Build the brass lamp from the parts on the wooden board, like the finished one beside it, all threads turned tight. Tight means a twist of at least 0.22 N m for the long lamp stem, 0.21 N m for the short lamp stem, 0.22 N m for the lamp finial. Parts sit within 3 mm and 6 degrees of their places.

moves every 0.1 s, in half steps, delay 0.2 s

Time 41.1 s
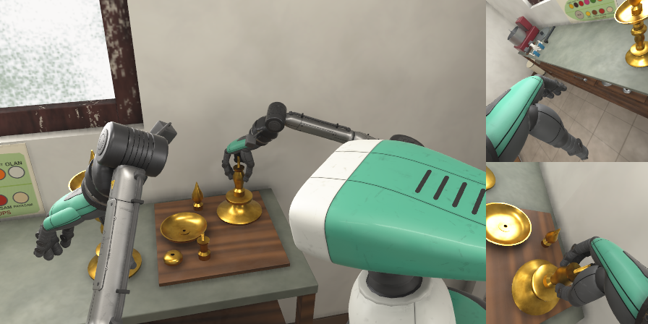C529 R501659514500600500424500565028t515526624i524569625m506570625r490541561l479540556e602632491 L451605375501600500593500464096t515512623i521394624m504394625r487393622l472396602e474613303

R498496502502616500500t501511498i499495499m500495498l500500499
R500496502502618500500t500504499i500499500m500499500r499500500e406446504 Le498500500
R500496502502604498500t500500499i500501500m500501500r499500501l500500501
R500496502500526498500t500499500i500502500m500502500
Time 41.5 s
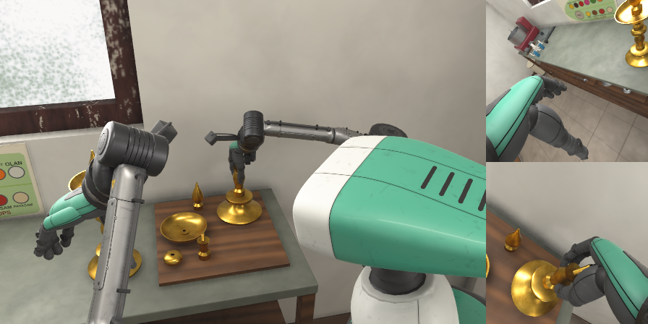C529 R500659514499600500486500599029t516525624i524568625m507569625r490540559l479540554e592626493 L451605375500600500593500464096t515512623i521394624m504394625r487393622l472396602e474613303

R500500500498442498500t500499500i500502500m500503500r500500501
R506500499498394500500i500502500
R506500499500384500500t500499500
R502502498500382500500
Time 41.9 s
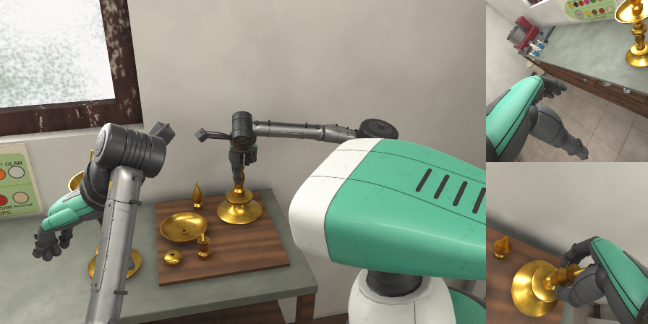C529 R500659515500600500488500599034t515523624i524570625m507572625r490540561l478540555e586623493 L451606376501600500593499464096t515512623i521394624m504394625r487393622l472396602e474613303

R500502498498382500500t500499500r500500501l501500501
R500500500498382502500t500499500i500501500r500500502l500500502
R502498500498382502500t500499500l501499502
R502498500498382502500t500499500r500500502l501499503
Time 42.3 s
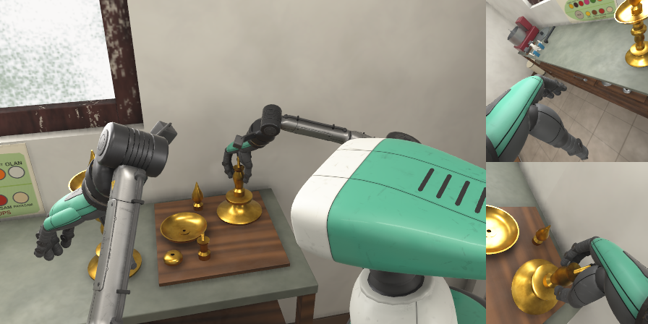C529 R501659514501600500413501550035t515522624i524572625m507573625r490540562l479540556e603631491 L451606375501600500593499464096t515512623i521394624m504394625r487393622l472396602e474613303

R500498500498382502500t500503500i499498501m500497500r500500504l500499503
R498498502498382502500t500505500i499496501m500495500l500500502
R500498502498392502500i500495500m500499500e431464510 Le498500500
R500498500498430504500i500499499m500499499
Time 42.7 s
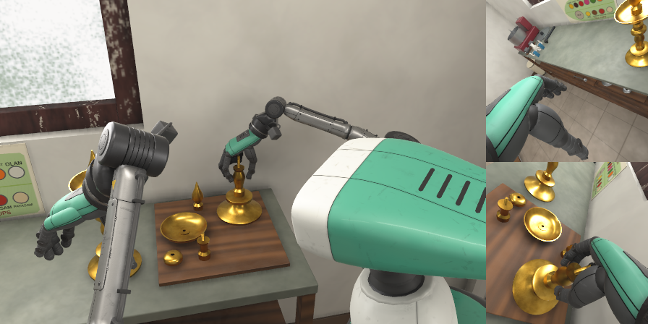C529 R501659514501600501402501480033t515523624i524571626m507572626r490540565l479539559e601630491 L451605376500600500593500464096t515512623i521394624m504394625r487393622l472396602e474613303

Rt500508498i500497499m500496498r500500498l500501498
R502500498500494500500t500513497i499496499m500494498r500500497l501500497
Rt500509498m500496499r500500497l501500497
Rt501510498i499495499m500494499r500500497l501501497
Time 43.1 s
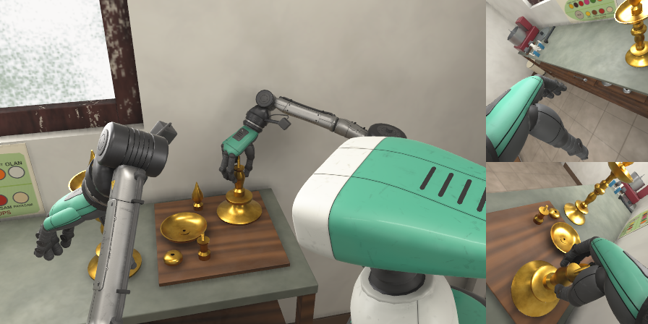C529 R501659514499600500419500442029t515525624i524569625m506570625r490540564l479539558e591625493 L451606376500600500593500464096t515512623i521394624m504394625r487393622l472396602e474613303

R500498500500508500500r500500497l501501498
R500500500500546500500r500500497l500500498
R500500500500588498500r500500497l500500498
R500500500500612500500e563538488
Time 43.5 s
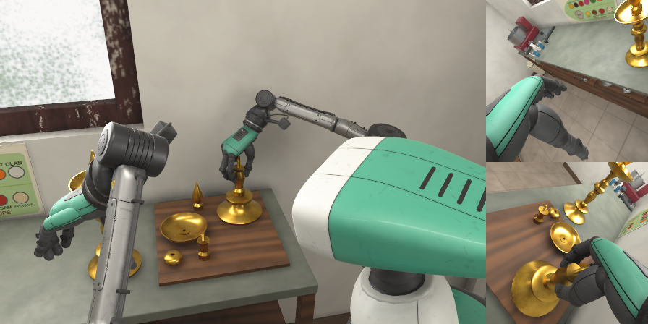C529 R501659514500600500412500452029t516525624i523568625m507569625r490540561l479540555e594626493 L451606375501600500593499464096t515512623i521394624m504394625r487393622l472396602e474613303

R500500500502616500500t501512497i500495499m499494498r500501497l500501498 Le501498494
R498500500502618500500t501514497m499493498l500501498
R498500500500618500500t501515496i499494498m500492497
R500500500500618502500r500501499l500501499
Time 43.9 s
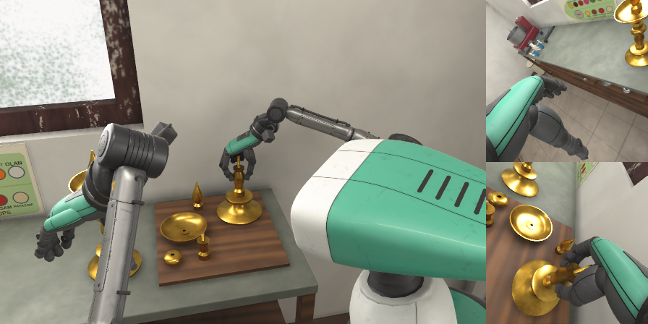C529 R501659514501600500402501519028t515525624i524568625m506570625r490541558l478541552e602632491 L451606375501600500593499464096t515512623i521394624m504394625r487393622l472396602e474614303

R500500502502616500500
R498498502502616498500r500501499e433460512 Le498500500
R500498502500618498500t501511497i499495499m499494498
R500496502502618500500t500504499i500499500m500498500e408444504 Le498500500
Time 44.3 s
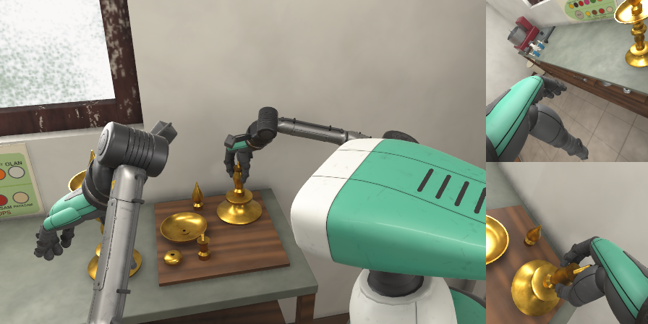C529 R500659514500600500456500590028t515526624i524568625m507570625r490542556l478542551e596628492 L451606375501600500593499464096t515512623i521394624m504394625r487393622l472396602e474613302

R502496502502602500500t499500500i500501500m500501500r500499500
R502496502502526500500t500499500i500501500m500502500
R500500500498442500500t500499500i500502500m500502500
R504500500498394500500t501498500i500503500m500503500
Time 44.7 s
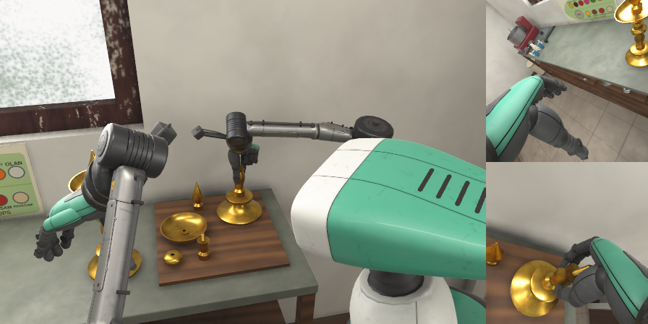C529 R500659515500600501514500599031t515524624i524569625m507571625r490541556l478542551e583621493 L451606375501600500593499464096t515512623i521394624m504394625r487393622l472396602e474613303

R504500500500382500500i500501500m500501500
R500500498500382500500
R498500498498382500500t500499500i500501500r500500503l500498503
R500500498498382502500r500499504l500499503
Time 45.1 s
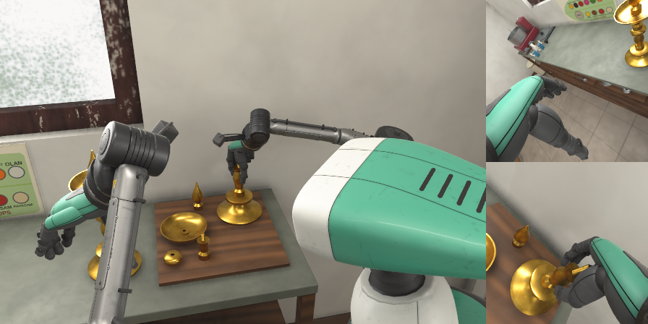C529 R501659515501600500450500586035t515522624i524571625m507573625r490541556l478542551e595627492 L452605376500600500593500464096t515512623i521394624m504394625r487393622l472396602e474613303

R502498500498382504500t500499500r500499507l500499502
R502498502498382504500i500501500l501499505
R500498502498382504500t500503500i500499500m500498500r500500505l501499506
R500498500498382504500t500505500i500497500m500495500
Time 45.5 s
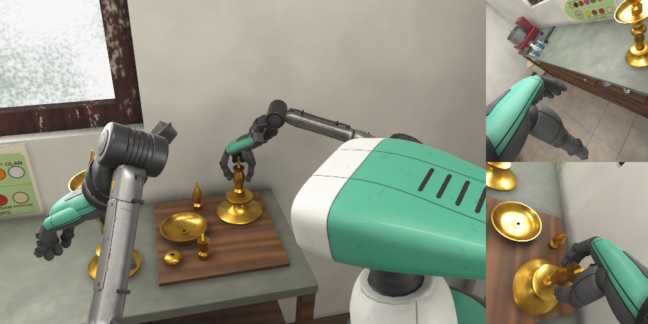C529 R501659514502600500402502522036t515521624i524572625m507573625r491540562l478540554e603632491 L451605375501600500593500464096t515512623i521394624m504394625r487393622l472396602e474613303

R500496500498398504500l500500502e439466509 Le498500500
R500498500500474502500i500496500m500501500
R500498500502560500500t499503499i500501500m500499499
R502502498500606500500t500509498i499499500m500496499r499501498l500500498e559540489
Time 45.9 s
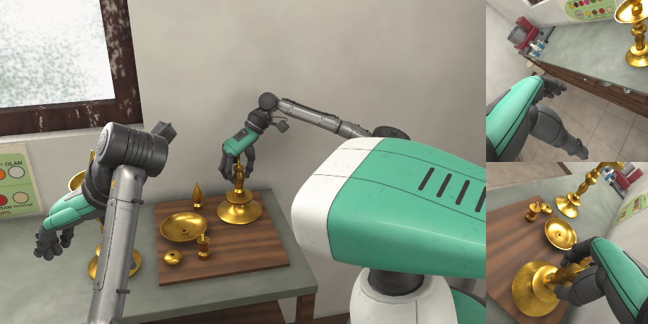C529 R500659515500600500411500454031t516523625i524569625m506570625r491540566l479539560e594626493 L451605376500600500593500464096t515512623i521394624m504394625r487393622l472396602e474613303

R500498500500616502500t502514497i499495499m500492498r500500497 Le500500498
R498498500502616500500t503514496i499492498m499491497r500500497l501500497
R496496500502618500500m499491497r500500497
R498498500502618500500t502515497r500500497l501501498
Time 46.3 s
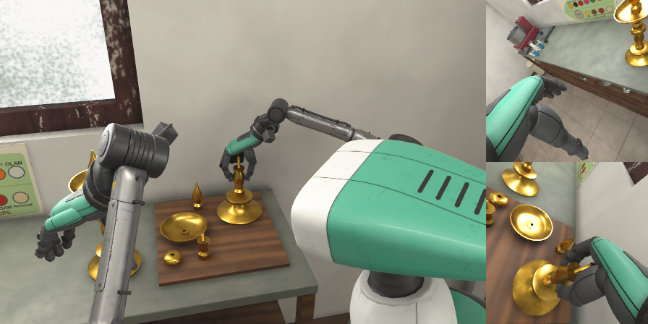C529 R501659514501600500404501529029t515526624i524569625m506570625r490540563l479539557e604632491 L451605376500600500593500464096t515512623i521394624m504394625r487393622l472396602e474613302

R498496502502618502500m500492498r500500497l501501498
R498496502502616500500r500500497l500500498e435458512 Le498500500
R498496502502616500500t501512497i499495499m500494498l500500499
R500496502502618498500t500504499i500499500m500498499r500500501e406442504 Le498500500
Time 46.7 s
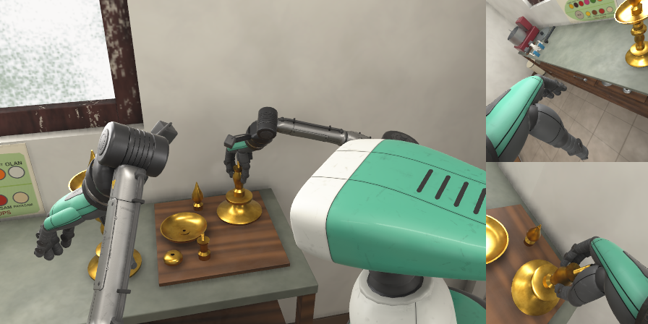C529 R500659514500600500448500585028t516525624i524568625m506569625r490540560l479540555e599630492 L451605375500600500593500464096t515512623i521394624m504394625r487393622l472396602e474613302

R500498500502602498500t500500499i500501500m500501500l500500501
R500496500502526498500t500499500i500502500m500502500
R500498500500442498500t500499500i500503500m500503500
R506500499498394500500t500498500i500503500
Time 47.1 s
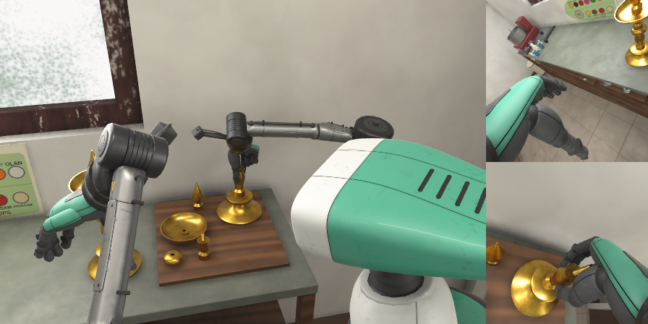C529 R500659515500600500514500599031t515524624i524569625m506571625r490540560l479540555e582621493 L451606375501600500593499464096t515512623i521394624m504394625r487393622l472396602e474613303

R506500499498384500500t500499500i500501500
R502502498498382500500
R498500498500382500500t500499500r500500502l500500502
R500500500500382502500i500501500
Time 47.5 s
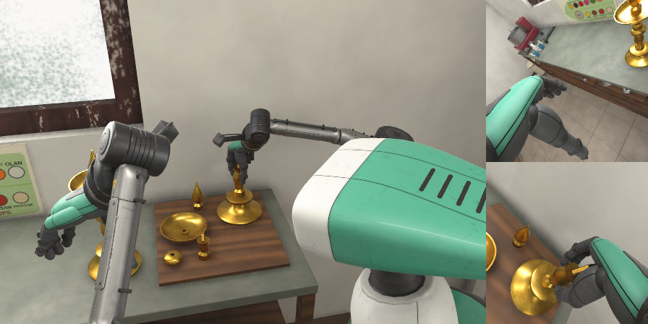C529 R501659514501600500441501581035t515522624i524572625m506572625r490540561l479540555e599629492 L452605376500600500593500464096t515512623i521394624m504394625r487393622l472396602e474613303

R502500500498382502500t500499500m500501500r500500502
R502500500498382502500r500500502l500500502
R500498500498382502500t500503500i500499500m500498500r500500503l501499503
R500498500498382502500t500505500i500497500m500495500
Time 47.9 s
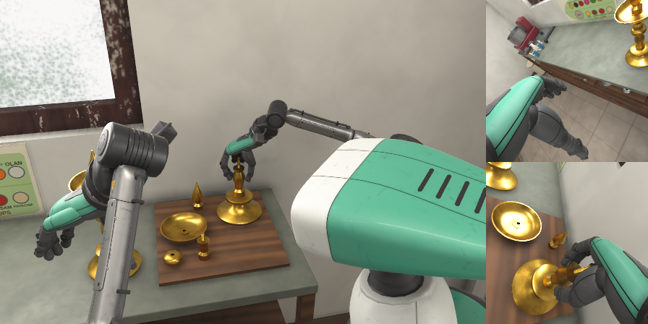C529 R501659514502600501401501511037t515521624i524573625m506573625r491540563l478540557e603631491 L451605375500600500593500464096t515512623i521394624m504394625r487393622l472396602e474613303

R500496500496398502500e439466509 Le498500500
R500498500498476502500t499500500i500497501m501500500
R500498500500560502500t499501500i500500501m501500500
R502500500502606500500t500507499i499500500m500497499l500500499
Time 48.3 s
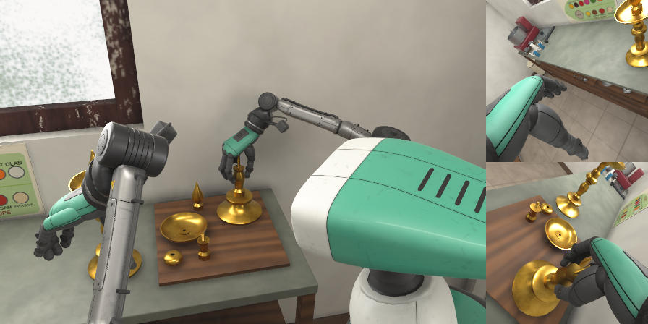C529 R501659514501600500413500450031t516523625i524570625m506570625r491540566l479539560e594627493 L451605376500600500593500464096t515512623i521394624m504394625r487393622l472396602e474613303

R500498500502616500500t502512497i499496498m499494498r500500497l500500497e547532490
R498500500502616500500t502516496i499494498m499491497 Le502496496
R498498500500618502500t501514496r500500497l501500497
R498496500500618502500i499494499m500491497r500500497l501501497
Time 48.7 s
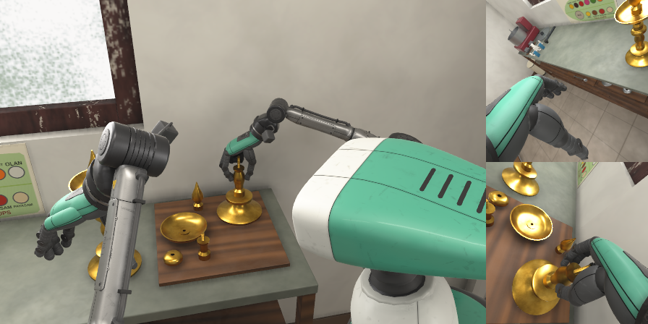C529 R501659514501600500404501529029t515526624i523569625m506570625r491540563l479539557e603632491 L451606375501600500593499464096t515512623i521394624m504394625r487393622l472396602e474614303

R498498502502618500500t501515496
R498498502502616500500r499500497l500500498
R498496502502616500500t500511497i500496499m500493498r500500498l500500498e419448509 Le498500500
R500496502502618500500t500504500i500499500m500498500r500500501l501500500
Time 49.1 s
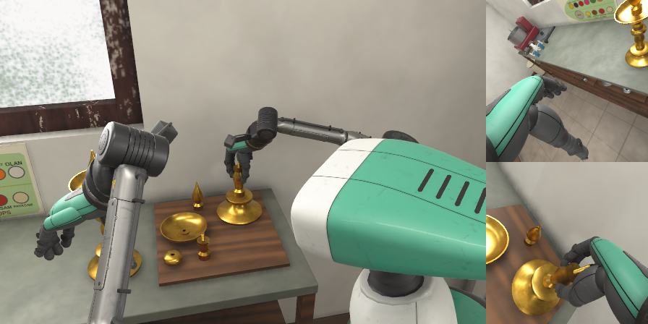C529 R500659514500600500448500585028t515526624i523569625m506570625r491540560l479540554e599630492 L451605375500600500593500464096t515512623i521394624m504394625r487393622l472396602e474613302

R502494502502604498500t501500500i500501500m500501500l500500501e413446496
R502500500500526498500t501500500i500502500m500502500
R500500500500442498500t501499500i500503500m500503500l500500501
R502502502498394498500t501498500
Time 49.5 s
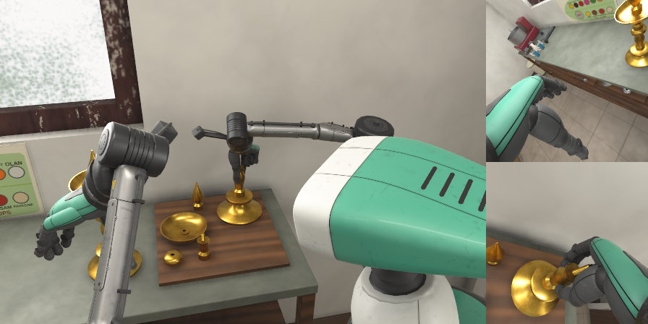C529 R500659515499600501518500598031t514524624i524570625m506571625r491540561l479540554e583620493 L451606375500600500593500464096t515512623i521394624m504394625r487393622l472396602e475613302

R504500500498384500500i500501500
R504500500498382500500
R500500498500382502500t499499500r500500501l500500501e561542489
R500500498500382502500i500501500r500500502l500500502
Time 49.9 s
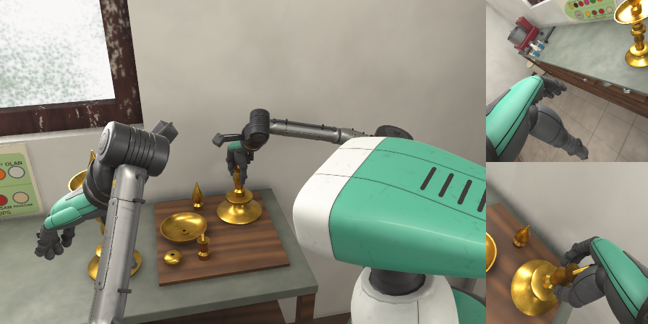C529 R501659514501600500441501581035t516522624i524572625m506573625r491540561l479540555e599629492 L452605376500600500593500464096t515512623i521394624m504394625r487393622l472396602e474613303

R502500500498382502500r500501503l500499502
R502498502498382502500t500499500r499500503l500499502
R502498502498382502500t500503500i500499501m500497500r499500503l500500503
R500498500498384502500t500505500i500496500m500495500e445468511
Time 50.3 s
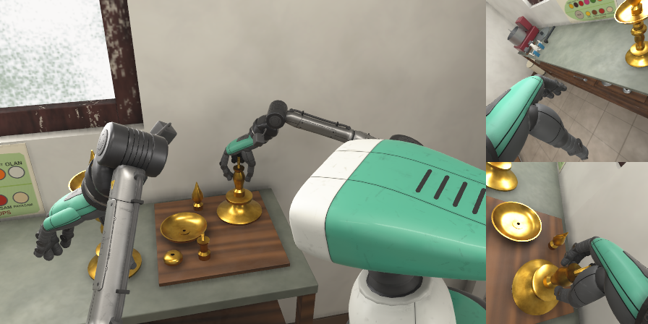C529 R501659514501600500402501521036t515522625i524572625m506573625r491540564l479539557e603632491 L451605376501600500593499464096t515512623i521394624m504394625r487393622l472396602e474613303

R498496500498392502500i500495500m500495500r500500501
R500496500498428502500t500502500i500499500m500499500e448468507 Le500498498
Rt500508498i500498499m500497498r500500498l501500499
R500498500t500514496i499496499m500495498r500500497l501500497
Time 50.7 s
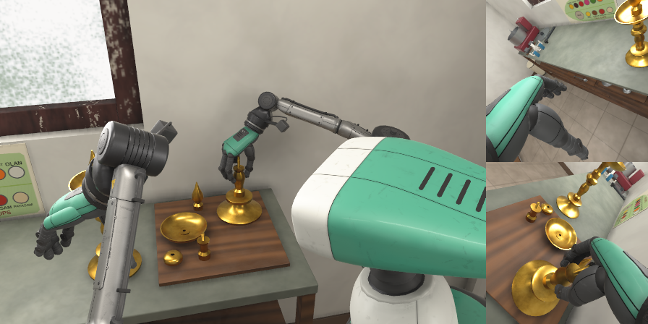C529 R501659514500600500415500447030t516524625i524569625m506570626r490540566l478539560e594627493 L451605376500600500593500464096t515512623i521394624m504394625r487393622l472396602e474613303

Rt499510497i499497499m500496498r500500497
R498500498500508500500t499510498i499495500m500495499r500500497l501500497
R500500500502546500500i500495499r500500497
R500502500502588500500t499512497r500500497l500500498
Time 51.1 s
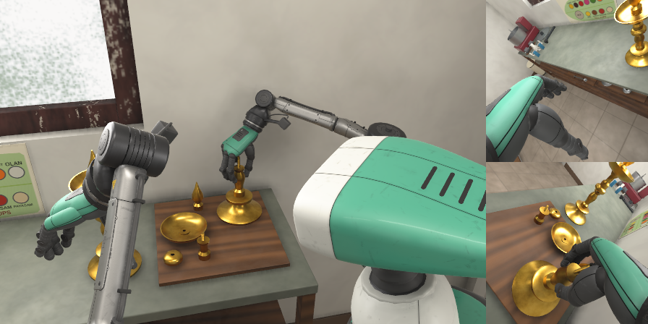C529 R501659514500600500418500442029t516526624i523569625m506570625r490540563l479539557e591625493 L451605376500600500593500464096t515512623i521394624m504394625r487393622l472396602e474613303

R500502500502612500500t500514497m499494499r500500497l500500498e565542488
R500502500500616500500t501515496i499495499m499493498l500500498
R498502502500616500500t502515496m499492497r500501497l500501498
R498502502500616500500i499494499l500501498
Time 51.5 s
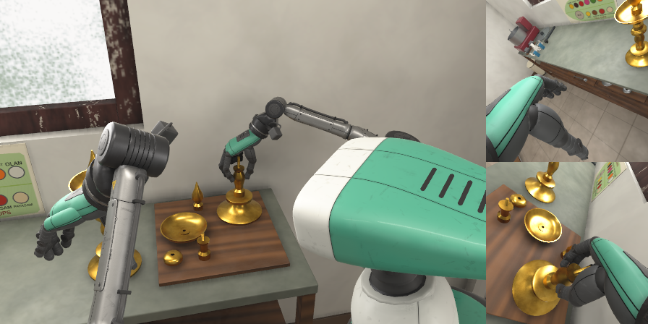C529 R501659514500600501400500499028t514526624i524568625m506570625r490540559l479539554e601630491 L452606375500600500593500464096t515512623i521394624m504394625r487393622l472396602e474613303

R500502502502618500500
R500500502502618500500
R498500504502618500500m500492498r500502499l500501499e435458512 Le498500500
R500500504500618500500t501511498i499495499m500494499r500501499 Le503492494
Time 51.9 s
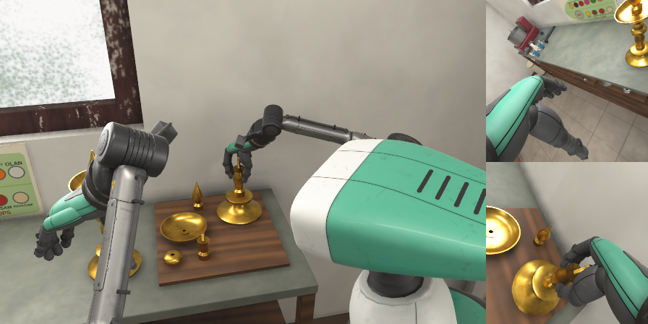C529 R500659514500600500439500579028t515526624i524568625m506570625r490541557l478540552e599630492 L451605375501600500593500464096t515512623i521394624m504394625r487393622l472396602e474614303

R502498504500618500500t500504500i500499500m500498500r500499500e408440504 Le501492492
R502500502500602498500t499500500i500501500m500501500r500499501l500499501
R502498502502524498500t499499500i500502500m500502500
R502502500500440498500t500499499i500502500m500502499
